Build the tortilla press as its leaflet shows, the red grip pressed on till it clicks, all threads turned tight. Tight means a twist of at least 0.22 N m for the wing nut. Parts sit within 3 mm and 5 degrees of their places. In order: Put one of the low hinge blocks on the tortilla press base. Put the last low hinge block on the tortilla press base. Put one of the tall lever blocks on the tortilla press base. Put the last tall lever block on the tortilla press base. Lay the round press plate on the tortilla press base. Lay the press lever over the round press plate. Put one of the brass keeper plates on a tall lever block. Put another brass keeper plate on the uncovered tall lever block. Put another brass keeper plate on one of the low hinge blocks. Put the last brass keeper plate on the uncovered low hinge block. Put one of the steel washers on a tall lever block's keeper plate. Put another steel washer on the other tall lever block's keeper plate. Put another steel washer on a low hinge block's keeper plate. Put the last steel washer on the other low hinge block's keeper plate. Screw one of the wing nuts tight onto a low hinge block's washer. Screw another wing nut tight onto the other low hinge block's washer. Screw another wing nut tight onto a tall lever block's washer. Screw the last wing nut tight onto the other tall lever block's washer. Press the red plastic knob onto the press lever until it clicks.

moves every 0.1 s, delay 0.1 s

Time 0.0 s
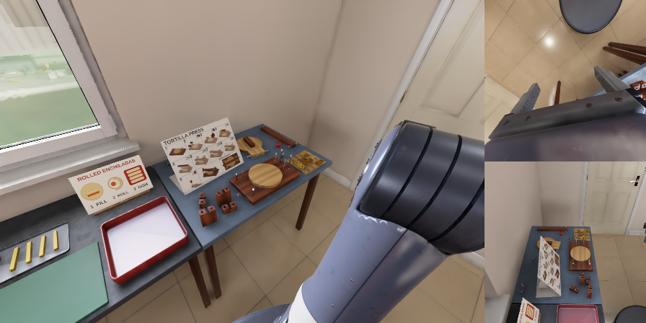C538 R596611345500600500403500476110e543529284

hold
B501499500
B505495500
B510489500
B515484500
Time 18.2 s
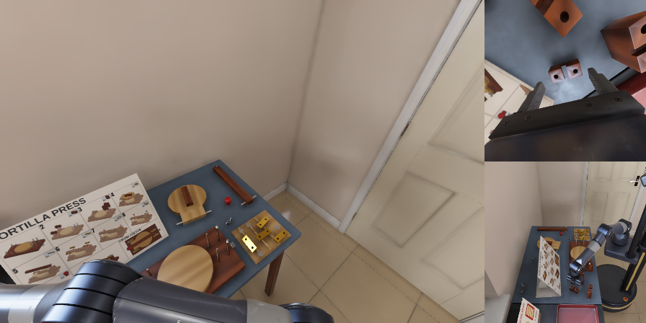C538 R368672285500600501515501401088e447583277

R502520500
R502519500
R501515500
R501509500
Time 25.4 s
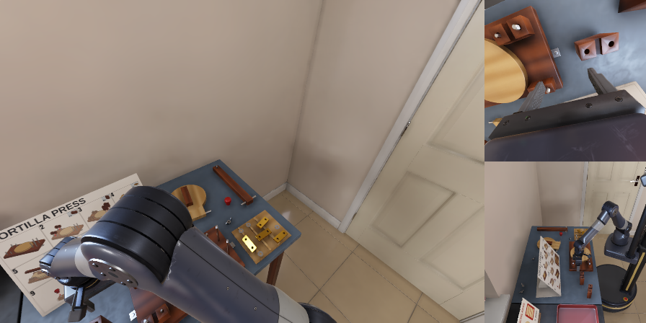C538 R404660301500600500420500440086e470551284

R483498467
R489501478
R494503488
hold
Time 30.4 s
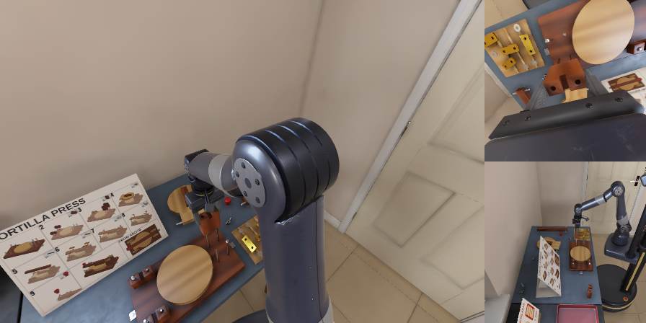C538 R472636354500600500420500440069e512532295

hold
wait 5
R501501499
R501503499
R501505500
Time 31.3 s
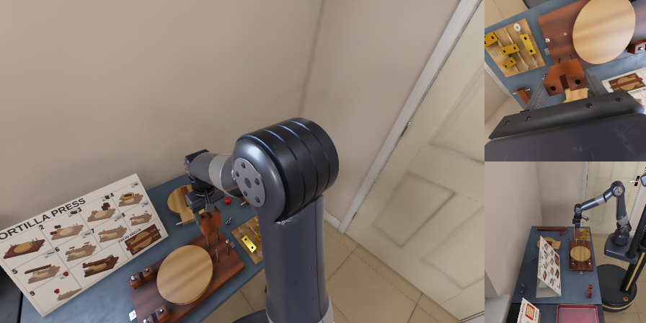C538 R472636354500600500420500440069e512532295

R501506500
R502506499
R501506499
R501506499
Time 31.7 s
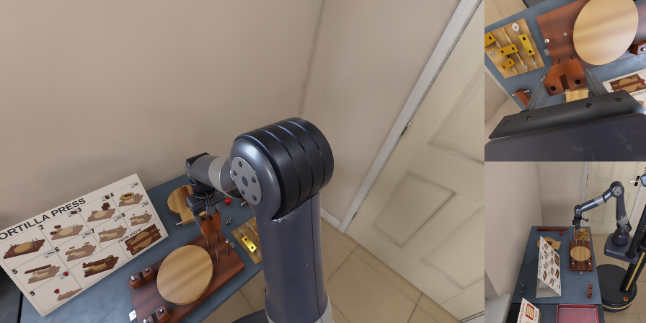C538 R472639354500600500420500440069e511533296

R501506499
R501503500
hold
R501499500
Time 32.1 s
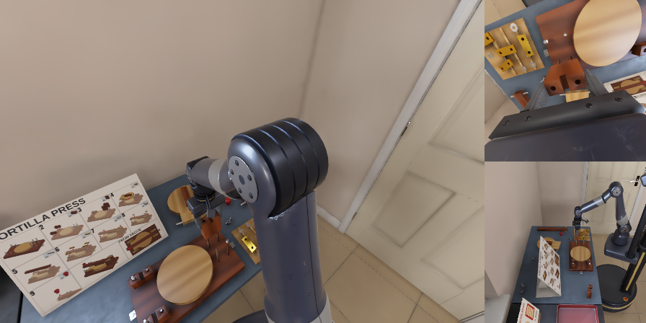C538 R472642354500600500420500440069e511533297

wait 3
R501509499
R501520499
R501529499
R501533499
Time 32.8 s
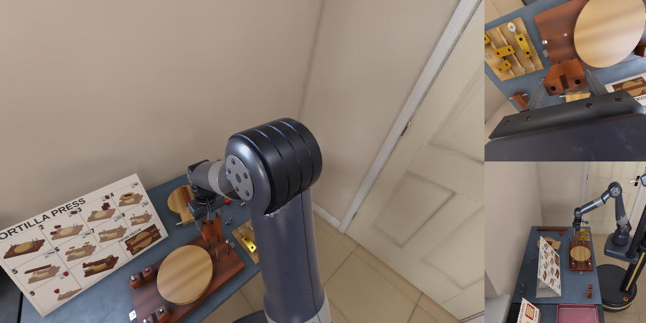C538 R472646354500600501420500440069e509534300

R501534499
R501530500
R501521499
R501511499
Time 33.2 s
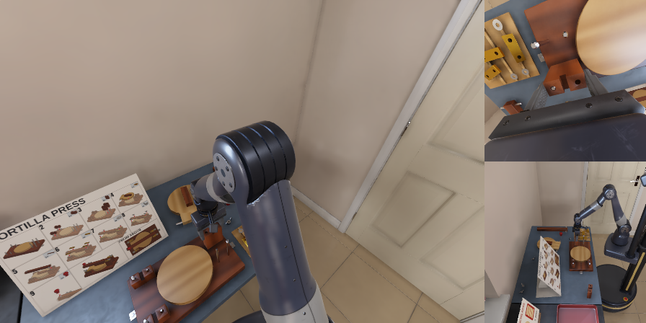C538 R472661354500600501420500440069e504539307

R501504499
R501501499500500501513
hold
hold
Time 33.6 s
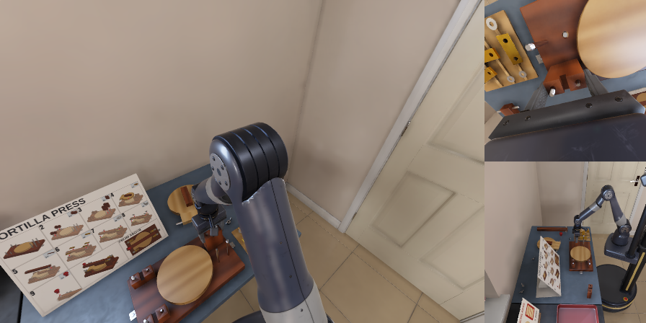C538 R472664354500600500420500440073e503540309

R501499500500500500500
hold
hold
R501488500
R500475499
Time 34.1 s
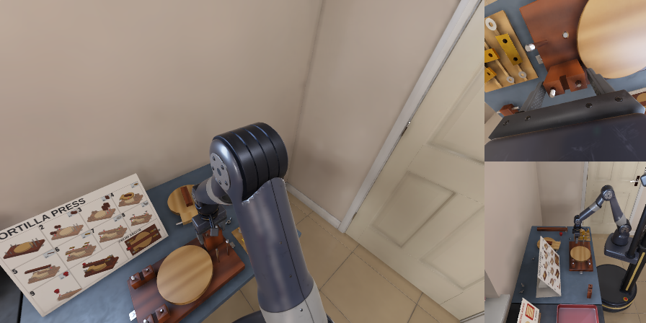C538 R472663354500600500420500440082e503540309

R494468492
R485468483500501500500
R475476473
R468484465499502500503
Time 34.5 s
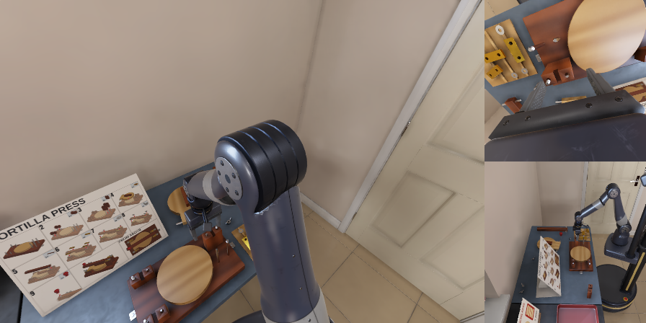C538 R468650349500600501419500441082e506536301

R465492461499502500500
R464496461500502500500
R463499460500502500500
R464500461
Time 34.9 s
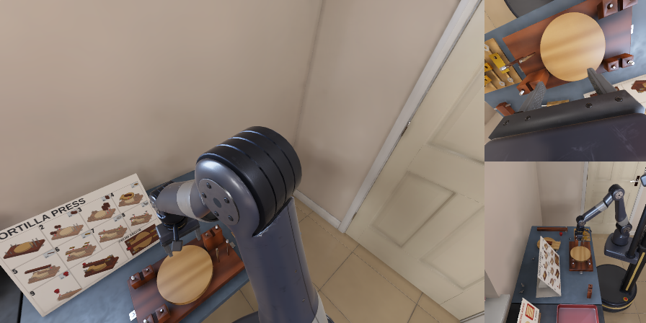C538 R452647332500600501418501443085e502534292

R464502461499502501500
R464503461499502501500
R464504461499502500500
R463504461500502500503
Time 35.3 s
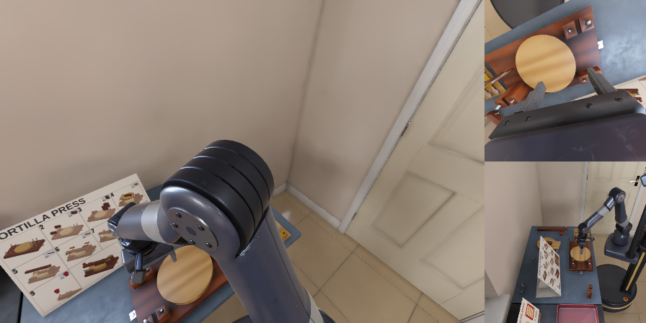C538 R436648315500600500416501445085e495535287

R464506461500502501500
R464506461499502501500
R465506462499502501500
R464507462
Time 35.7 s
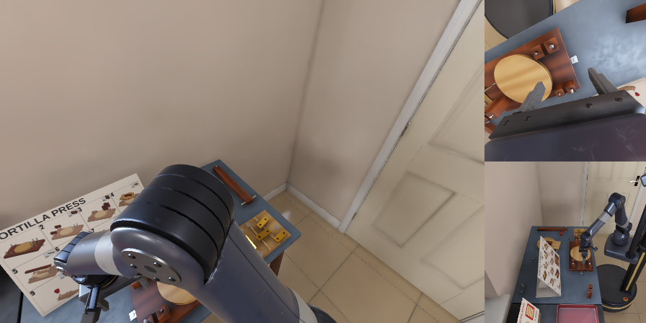C538 R419650298500600500414500448088e485540282

R464507462500502500500
R465507462
R464507461499502501500
R464508462499502501500
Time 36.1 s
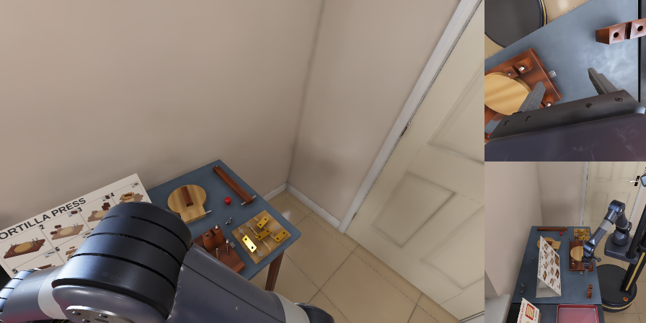C538 R403654281501600501413501451088e473547275

R465508463500502501500
R465509462
R469508465500501500500
R473507471499502500500
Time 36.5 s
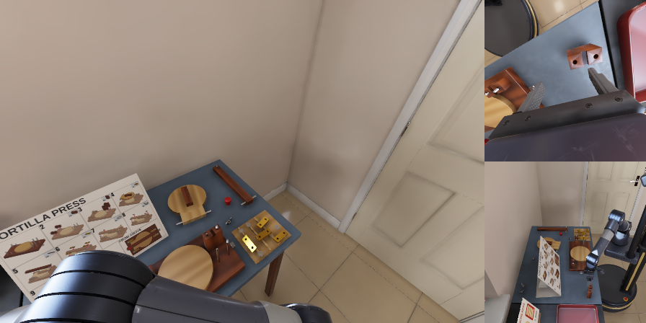C538 R387658265500600501412501453088e462557268

R481504481
R491502490
R497500496500500501500
hold
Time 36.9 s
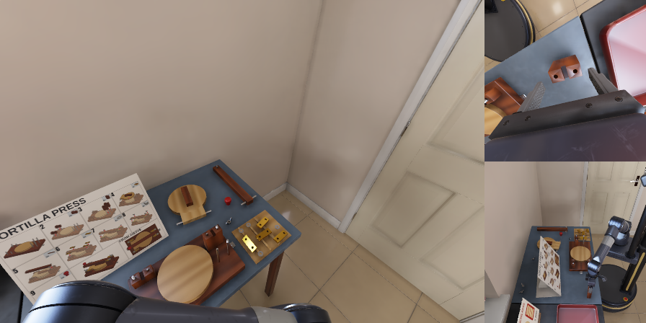C538 R380659257500600500411500454088e456565263

hold
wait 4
R501508500
R501517500
R502522500
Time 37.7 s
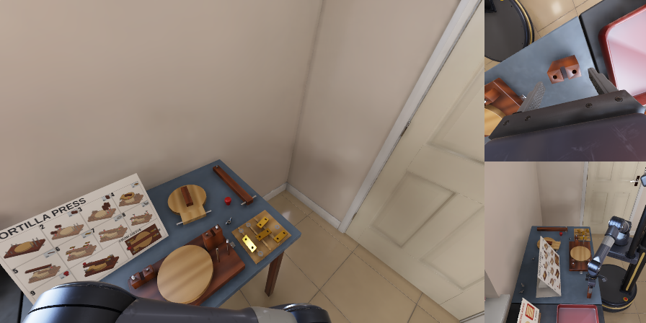C538 R380661257500600500411500454088e456566263

R502521501
R501515501
R501509501
R501503500
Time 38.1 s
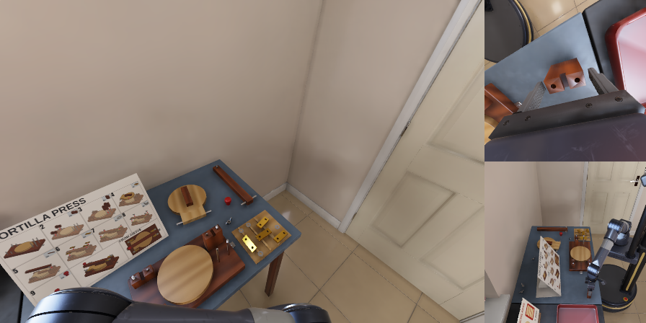C538 R380670257500600500411500454088e453569263

hold
R501499500500501500471
hold
hold
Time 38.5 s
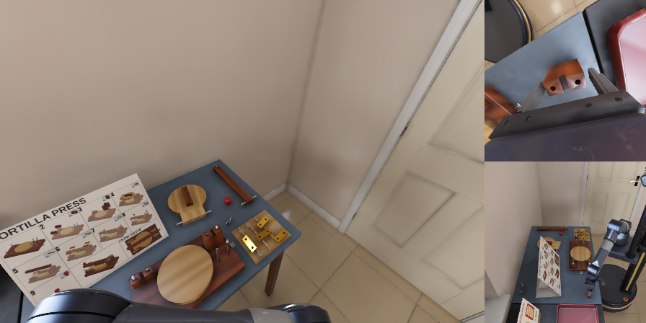C538 R380671257500600500411500455087e453570263

hold
hold
hold
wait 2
R505490503
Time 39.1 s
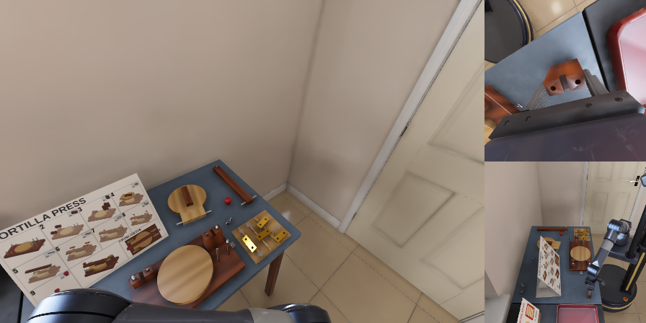C538 R380670257500600500411500455069e453570263

R510479507500499500500
R519471515
R528470523499499500500
R534473528499498500500
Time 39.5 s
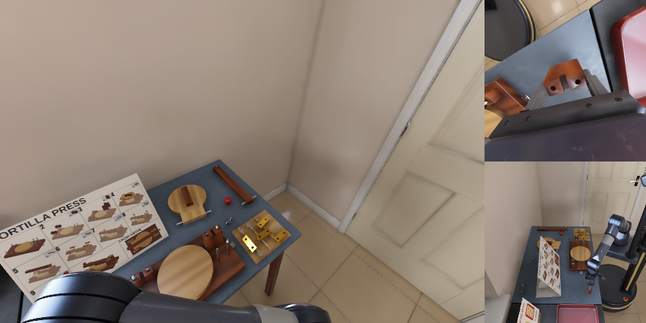C538 R386662262500600500411500454069e458563265

R537477529
R538480530501498499500
R538482531
R539483531500498500500
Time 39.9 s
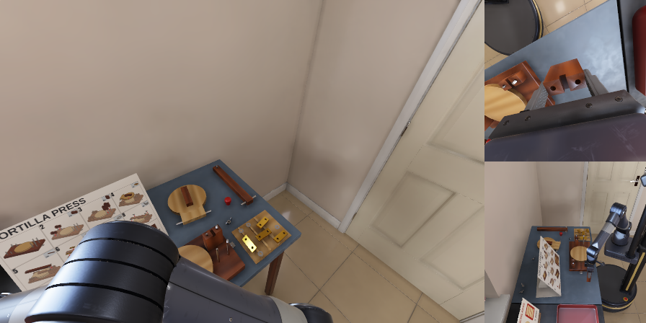C538 R402652275500600500413500451069e471549271

R540485531500498500500
R540486532
R540487532500498499500
R539487531
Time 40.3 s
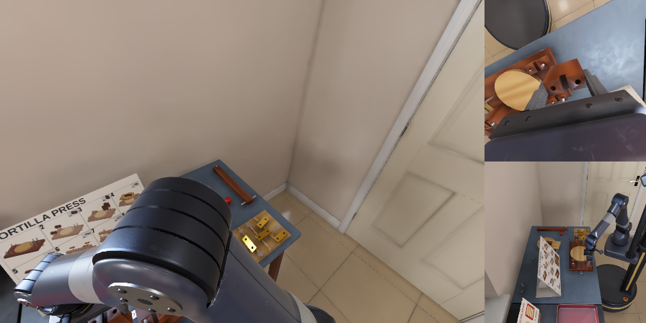C538 R419646288499600499414499449069e485539276

R540488532501498500500
R540489532501498500500
R540489532500498499500
R540490532500498499500
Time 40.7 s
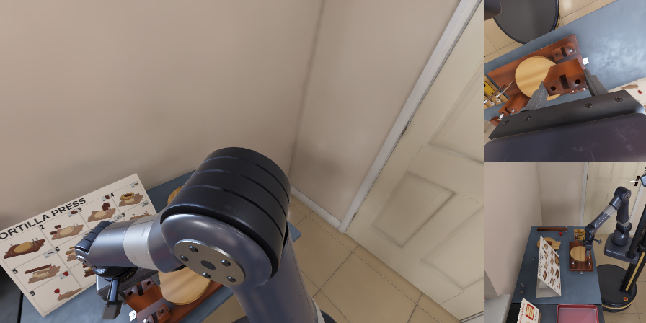C538 R436641302499600500415499447069e498533279

R540490532500498500500
R540491532501498500500
R541492533501498499500
R540492533500498499500
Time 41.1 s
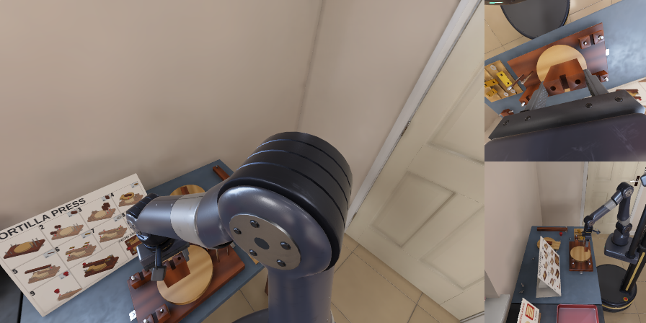C538 R454638316499600500417499444069e510529280

R541493533500498500500
R541494532501498500500
R540495532
R536498530500499499500
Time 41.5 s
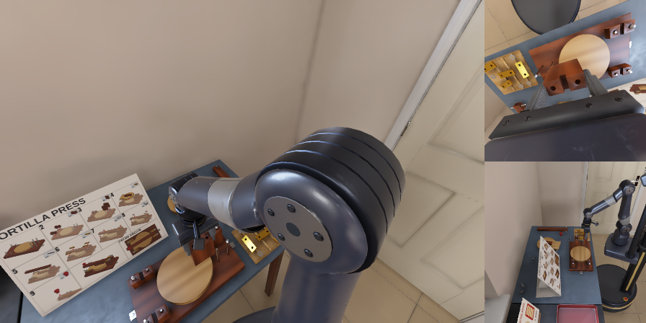C538 R472635330499600500419499442069e518528280

R530500525500498499500
R520502517
R511502509
R505502504
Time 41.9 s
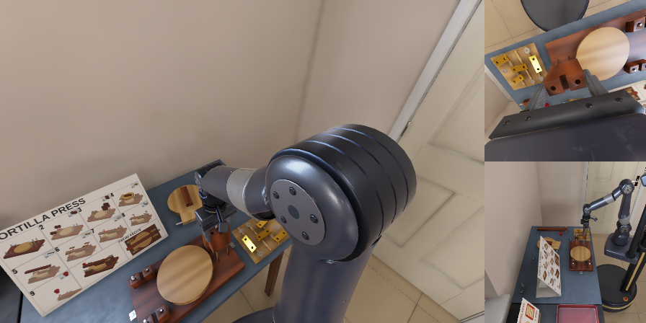C538 R483636339500600499420499440069e521528282

hold
hold
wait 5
R500500499
R500502499501500501500
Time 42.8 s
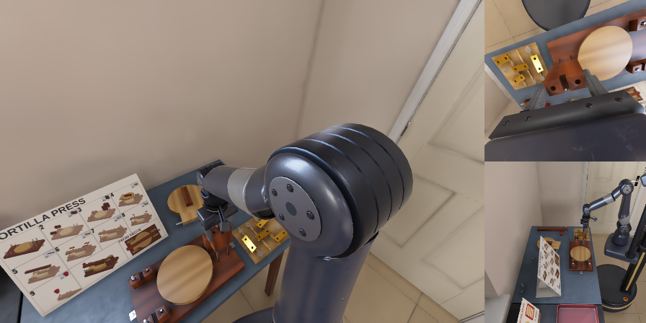C538 R483636339500600500420500440069e521528283

R501504500
R501505500
R501506500
R501506500
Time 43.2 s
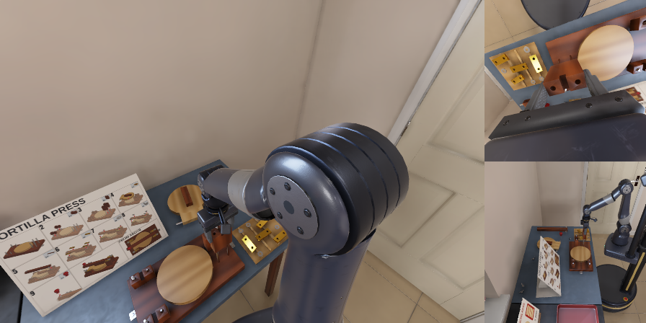C538 R483638339499600500420500440069e520528284

R501506500
R501506499
R501504499
hold
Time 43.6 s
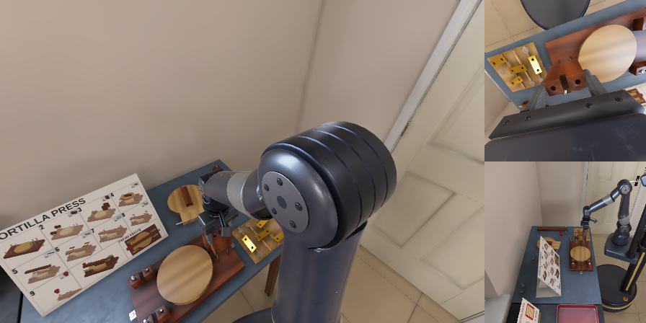C538 R483641339499600500420500440069e519528285

hold
hold
R501509500
R501520500
R501529500
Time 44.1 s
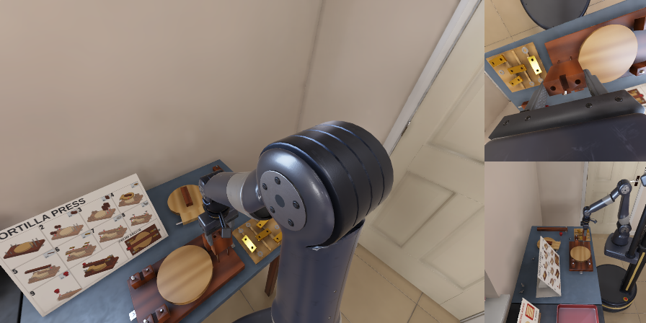C538 R483643339499600500420500440069e518529287

R501533500
R501533499
R501530499
R501521499
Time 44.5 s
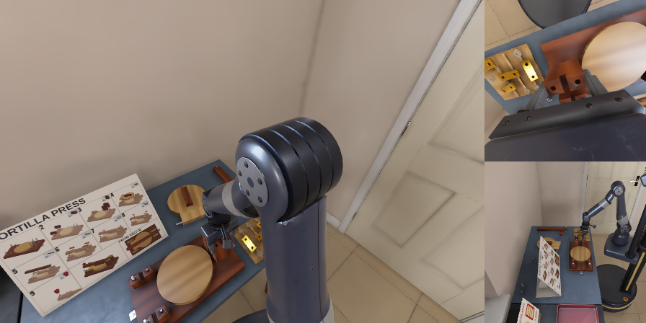C538 R483657339499600500420500440069e512532296

R501512499
R501504499
R501501499500500500513
hold
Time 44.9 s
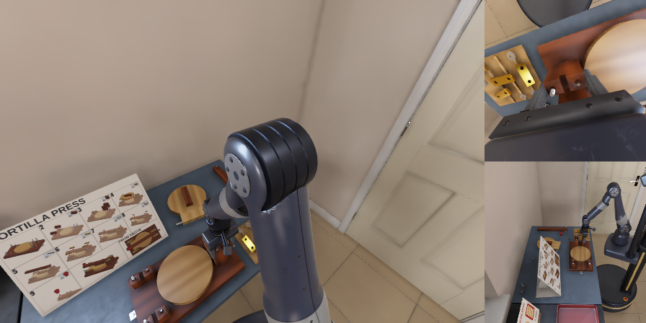C538 R483664339500600500420500440069e509535301

hold
hold
hold
hold
R500489502
